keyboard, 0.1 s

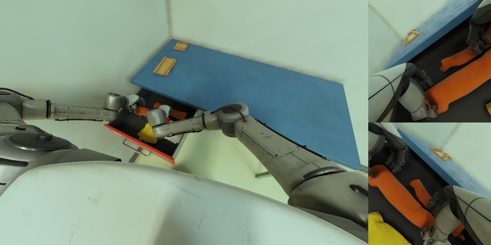R -127 685 430, 1 100 5, 18 -5 98, 50, tips 13 18 134, 25 84 135, 6 84 135, -11 85 131. L -300 686 504, 1 100 3, -37 4 -93, 50, tips 13 -18 134, 25 -84 136, 6 -84 135, -11 -84 132. Base. Head 14 60. Camera 729, 0 87 50, 100 0 0

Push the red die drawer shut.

R> r5 L> r5
